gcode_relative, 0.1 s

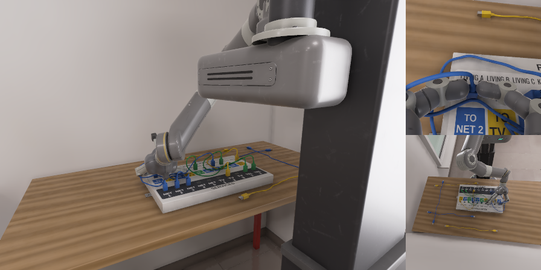R 549 135 63, 82 -8 -57, -7 -100 4, 8, tips 0 -17 157, 30 112 167, 0 14 160, -30 116 164. Base. Camera -263 405 404, 83 -50 -23, -52 -85 -1

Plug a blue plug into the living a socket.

G91 G1 X0.0 Y0.0 Z0.0 A0.0 B0.0 C0.0 S0.0
M100 (index) 0.0 -1.9 1.3
